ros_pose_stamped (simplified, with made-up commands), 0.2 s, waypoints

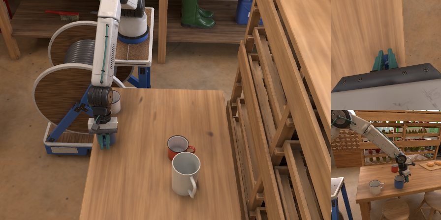R 177 -797 826, 3 -34 -94, -100 -9 0, 13. Camera 394 -1707 2012, 2 69 -73, 100 1 3
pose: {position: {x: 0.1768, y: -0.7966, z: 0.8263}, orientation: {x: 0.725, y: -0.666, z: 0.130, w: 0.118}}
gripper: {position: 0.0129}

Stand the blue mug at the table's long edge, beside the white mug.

pose: {position: {x: 0.1770, y: -0.7966, z: 0.8103}, orientation: {x: 0.728, y: -0.662, z: 0.131, w: 0.120}}
gripper: {position: 0.0000}
